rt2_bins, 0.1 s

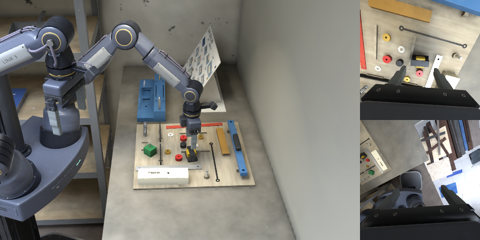R 381 -231 520, 0 0 -100, 0 -100 0, 110. L 541 313 100, -1 0 -100, 51 -86 0, 72. Base. Camera 934 -1013 1138, -26 78 -56, 95 32 0

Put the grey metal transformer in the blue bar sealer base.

0 128 128 128 128 128 128 0 128 129 128 128 128 128 88 128 128 128
